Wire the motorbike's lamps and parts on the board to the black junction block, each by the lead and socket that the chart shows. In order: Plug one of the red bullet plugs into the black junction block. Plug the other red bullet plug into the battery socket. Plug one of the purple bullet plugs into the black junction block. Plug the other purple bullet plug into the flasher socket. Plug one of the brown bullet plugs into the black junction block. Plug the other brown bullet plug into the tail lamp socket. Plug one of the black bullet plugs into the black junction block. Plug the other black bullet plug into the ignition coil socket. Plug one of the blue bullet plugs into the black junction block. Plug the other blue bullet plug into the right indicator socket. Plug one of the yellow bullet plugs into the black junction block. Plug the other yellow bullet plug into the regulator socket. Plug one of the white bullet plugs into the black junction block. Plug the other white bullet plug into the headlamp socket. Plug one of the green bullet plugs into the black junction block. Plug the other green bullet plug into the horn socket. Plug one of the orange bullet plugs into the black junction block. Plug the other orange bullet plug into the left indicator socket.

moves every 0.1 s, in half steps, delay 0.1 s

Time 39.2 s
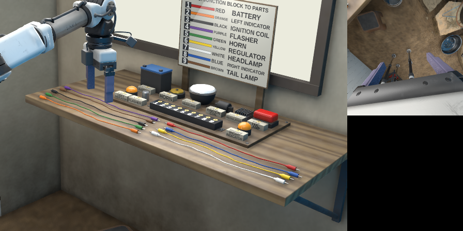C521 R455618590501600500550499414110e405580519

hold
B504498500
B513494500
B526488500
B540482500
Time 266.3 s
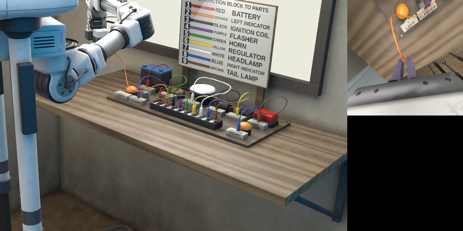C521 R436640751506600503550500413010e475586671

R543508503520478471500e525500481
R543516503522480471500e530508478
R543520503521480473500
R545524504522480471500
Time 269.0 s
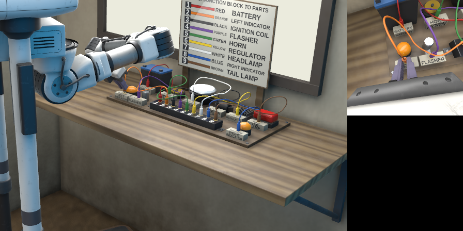C521 R460666754541577550577500437010e491598659

R502518501
R502518501
R502522501
R502526501
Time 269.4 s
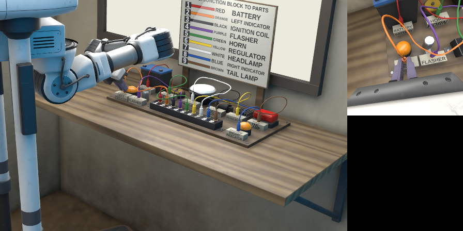C521 R460668754541576550577500437010e491599659

hold
hold
R502512501e500498500
R502506501e497492501
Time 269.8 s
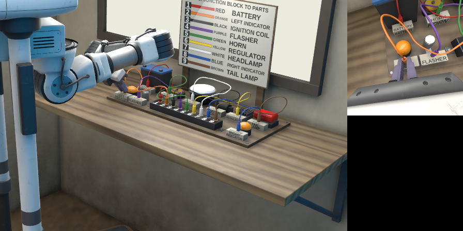C521 R460669754541576550577500437010e491600660

R502502501
R500498500
R500496500
hold
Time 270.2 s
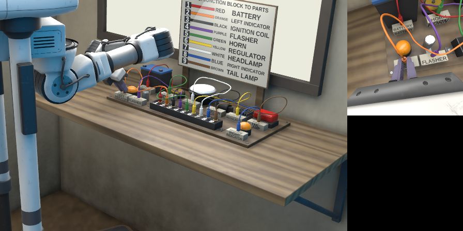C521 R460669754541577549577500437010e491598660

hold
R500500500
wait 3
R500500500500500500513
hold
hold
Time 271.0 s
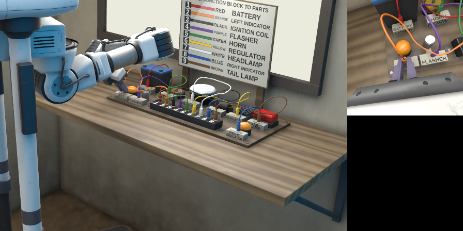C521 R460669754541577549577500437010e491599660

hold
R499496497
R494486492
R487470483
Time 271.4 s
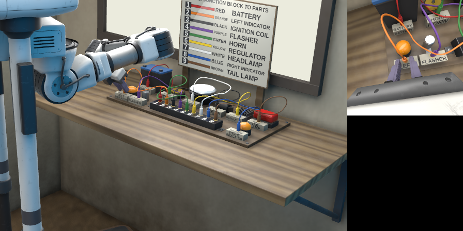C521 R460668754541577549577500437023e491598660

R476452469497500503500
R467436460492500506500e501456484
R460424454486500510500e500450481
R458414448481500515500e498450480
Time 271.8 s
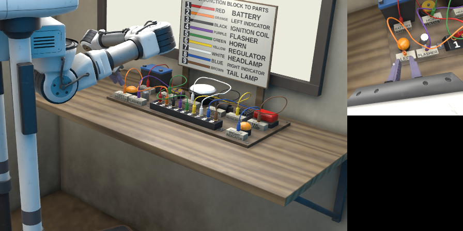C521 R454658748539580547577500437023e492593657

R458410447477500518500e498456480
R458410448477500518540e501474485
R459416451480500517540
R464426457481500515540
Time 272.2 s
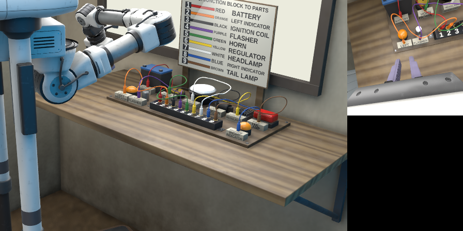C521 R446640737528589535578500437023e492585653

R473442466486500512540
R480462477489500509540
R491482489494500504527
hold
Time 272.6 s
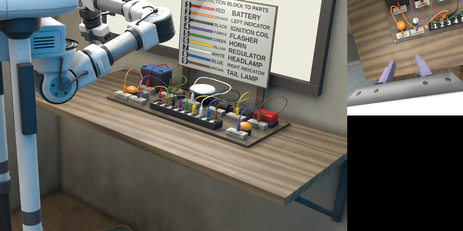C521 R441629731522594527578500437060e491582652

hold
hold
hold
hold
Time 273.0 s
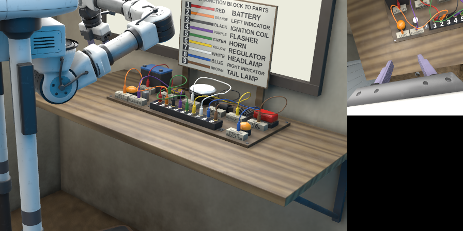C521 R441629731521594526578500437065e491582652

hold
hold
hold
hold
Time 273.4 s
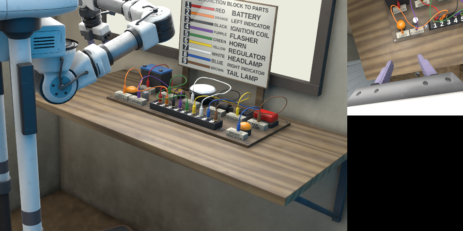C521 R441629731521594526578500437065e491582652

done
